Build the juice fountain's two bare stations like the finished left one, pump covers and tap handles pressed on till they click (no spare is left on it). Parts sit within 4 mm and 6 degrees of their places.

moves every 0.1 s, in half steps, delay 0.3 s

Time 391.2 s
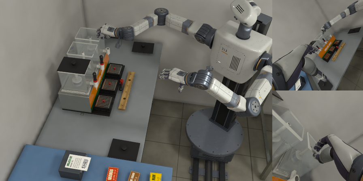C546 R444797650451575545421441512017t516531624i524563625m508563626r490542557l478542551e544784688 L547768516474593524569536437096t515512623i521394624m504394625r487393622l472396602e638782488

R571488486501498497500
R564496485503492496500r500500502l500500502
R548506489502488495500r500500502e521536512
R529520491501484493500
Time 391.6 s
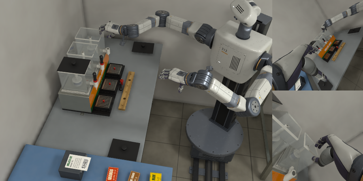C546 R453792649451575544420441512038t515520624i524572625m507574625r490540564l479539558e546789689 L547768516474593524569536437096t515512623i521394624m504394625r487393622l472396602e638782488

R517528490501478488500
R512538488504472485500
R512544488504466485500
R512548488504464485500
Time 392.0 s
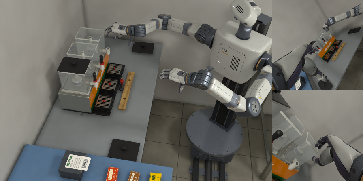C546 R462794646450576541417444504037t515520624i524572625m506573625r490540566l478539559e550797691 L547768516474593524569536437096t515512623i521394624m504394625r487393622l472396602e638782488

R511546486503464483500
R511546486503464483500
R511548486503464483500e531520514
R509546487504464485500e529514515
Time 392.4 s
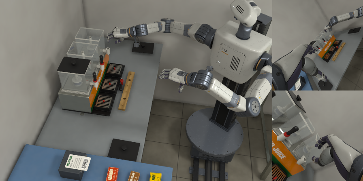C546 R464803644450581532413453483037t515520624i524572625m506573625r490540566l478539559e556806693 L547768516474593524569536437096t515512623i521394624m504394625r487393622l472396602e638782488

R509546487504464485500e524506513
R511548486503464483500
R511546486503464483500
R508546485503464483500
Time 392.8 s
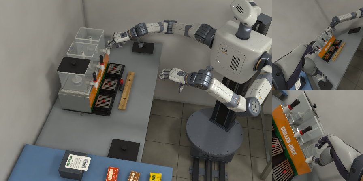C546 R466812640452585522416463460037t515520624i524572625m506573625r490540566l478539559e561810696 L547768516474593524569536437096t515512623i521394624m504394625r487393622l472396602e638782488

R509546487503464483500
R509546487503464483500
R509546487504464485500
R508548485503462483500
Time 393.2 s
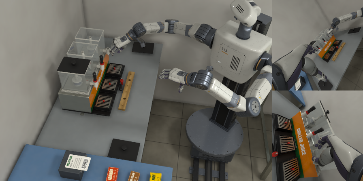C546 R468822637458590513425474440037t515520624i524572625m506573625r490540566l478539559e565810697 L547768516474593524569536437096t515512623i521394624m504394625r487393622l472396602e638782488

R510548484503464483500
R508546485503464483500
R508546485504464485500
R508546485504464485500e474478492
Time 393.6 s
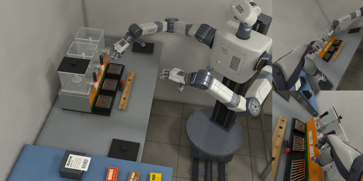C546 R471831634467594506440483422037t515520624i524572625m506573625r490540566l478539559e564808698 L547768516474593524569536437096t515512623i521394624m504394625r487393622l472396602e638782488

R510546484503464483500e471474490
R510548484503464483500
R508546485503464483500
R508548485504464485500
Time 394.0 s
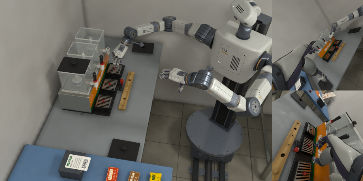C546 R473841631476597501459491409037t515520624i524572625m506573625r490540566l478539559e560805697 L547768516474593524569536437096t515512623i521394624m504394625r487393622l472396602e638782488

R508546483504464485500
R508544483504466485500
R507538486502470486500
R506534493503474488500e467494467
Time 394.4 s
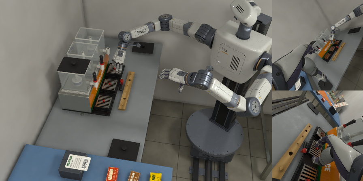C546 R475850627487599499482497402037t515520624i524572625m506573625r490540566l478539559e553800694 L547768516474593524569536437096t515512623i521394624m504394625r487393622l472396602e638782488

R506530495502476490500e478524468
R506524493501482493500
hold
R501506497501496497500
